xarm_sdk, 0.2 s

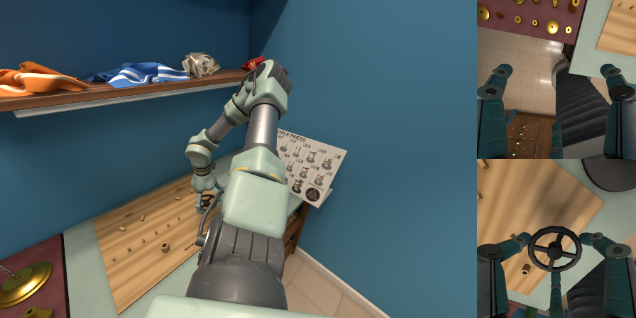R 208 -546 136, 0 0 -100, -79 61 0, 84, tips 0 -53 147, 43 23 147, -42 23 146. L 451 -29 325, 0 0 -100, 0 -100 0, 142, tips 0 82 147, 71 -41 147, -71 -41 147. Base. Head -84 32. Camera 34 -92 634, 9 -84 -53, -99 -10 0
right.set_servo_cartesian([208.1, -546.1, 136.4, -179.8, 0.1, -127.6])
right.set_gripper_position(501)
right.move_thumb(0.0, -52.6, 146.6)
right.move_index(43.0, 23.0, 146.5)
right.move_middle(-42.5, 23.0, 146.5)
left.set_servo_cartesian([451.2, -28.6, 325.3, -179.9, 0.2, 0.1])
left.set_gripper_position(850)
left.move_thumb(0.0, 82.0, 146.6)
left.move_index(71.1, -41.0, 146.5)
left.move_middle(-71.1, -41.0, 146.5)
base.move(0.0, 0.0, 0.0)
head.move(-84.0, 32.1)

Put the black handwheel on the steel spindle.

right.set_servo_cartesian([162.2, -589.3, 189.9, -180.0, 0.1, -127.7])
right.set_gripper_position(412)
right.move_thumb(0.0, -41.8, 145.8)
right.move_index(24.5, 13.6, 143.6)
right.move_middle(-24.0, 13.5, 143.4)
left.set_servo_cartesian([451.2, -28.8, 325.2, -179.9, 0.1, 0.1])
base.move(0.1, 0.0, 0.0)
